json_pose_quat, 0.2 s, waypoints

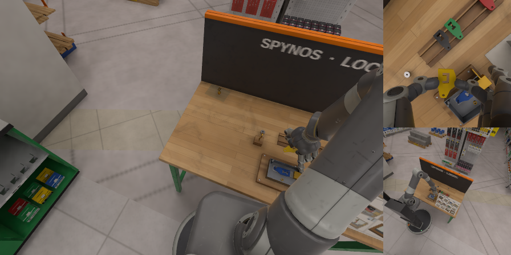R 510 -176 959, 22 -11 -97, -77 -63 -11, 31, tips 0 -29 158, 30 100 173, 0 25 160, -30 105 172. Base. Head 17 58. Camera 6 178 1735, 51 16 -84, 29 -96 0
{"arm": {"position": [0.510, -0.176, 0.959], "rotation": [0.001, -0.896, 0.427, -0.124], "gripper": 0.031, "thumb": [0.000, -0.029, 0.158], "index": [0.030, 0.100, 0.173], "middle": [0.000, 0.025, 0.160], "ring": [-0.030, 0.105, 0.172]}, "base": [0.000, 0.000, 0.000], "head": [0.297, 1.004]}

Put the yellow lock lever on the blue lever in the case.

{"arm": {"position": [0.467, -0.171, 0.952], "rotation": [-0.006, -0.814, 0.572, -0.099], "gripper": 0.016, "thumb": [0.000, -0.026, 0.157], "middle": [0.000, 0.021, 0.158], "ring": [-0.030, 0.111, 0.168]}}
